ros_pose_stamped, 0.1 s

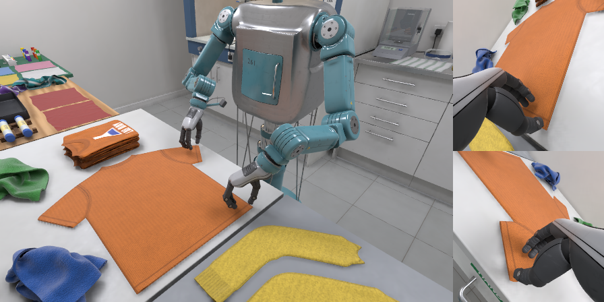R 440 -56 848, 0 0 -100, 98 22 0, 32, tips 15 23 124, 21 70 126, 4 70 125. L 535 292 848, 0 0 -100, -82 57 0, 32, tips 15 -24 124, 21 -70 126, 4 -71 125. Base. Camera 941 654 1364, -58 -61 -54, -72 69 0
right_pose: {position: {x: 0.4402, y: -0.0558, z: 0.8484}, orientation: {x: 0.625, y: 0.781, z: -0.001, w: 0.001}}
right_gripper: {position: 0.0317}
right_thumb: {thumb_x: 0.0147, thumb_y: 0.0234, thumb_z: 0.1243}
right_index: {index_x: 0.0211, index_y: 0.0700, index_z: 0.1255}
right_middle: {middle_x: 0.0042, middle_y: 0.0701, middle_z: 0.1251}
left_pose: {position: {x: 0.5346, y: 0.2922, z: 0.8482}, orientation: {x: 0.462, y: -0.887, z: 0.002, w: 0.001}}
left_gripper: {position: 0.0319}
left_thumb: {thumb_x: 0.0150, thumb_y: -0.0235, thumb_z: 0.1243}
left_index: {index_x: 0.0211, index_y: -0.0703, index_z: 0.1255}
left_middle: {middle_x: 0.0043, middle_y: -0.0706, middle_z: 0.1254}
base: {forward: 0.0000, left: 0.0000, turn_left: 0.000}

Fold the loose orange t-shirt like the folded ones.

right_pose: {position: {x: 0.4402, y: -0.0558, z: 0.8394}, orientation: {x: 0.625, y: 0.781, z: -0.001, w: 0.001}}
right_gripper: {position: 0.0323}
right_thumb: {thumb_x: 0.0147, thumb_y: 0.0232, thumb_z: 0.1243}
right_index: {index_x: 0.0210, index_y: 0.0706, index_z: 0.1258}
right_middle: {middle_x: 0.0042, middle_y: 0.0707, middle_z: 0.1255}
left_pose: {position: {x: 0.5346, y: 0.2922, z: 0.8392}, orientation: {x: 0.462, y: -0.887, z: 0.002, w: 0.001}}
left_gripper: {position: 0.0322}
left_thumb: {thumb_x: 0.0149, thumb_y: -0.0233, thumb_z: 0.1243}
left_index: {index_x: 0.0210, index_y: -0.0706, index_z: 0.1258}
left_middle: {middle_x: 0.0043, middle_y: -0.0708, middle_z: 0.1255}
base: {forward: -0.0001, left: 0.0001, turn_left: 0.000}
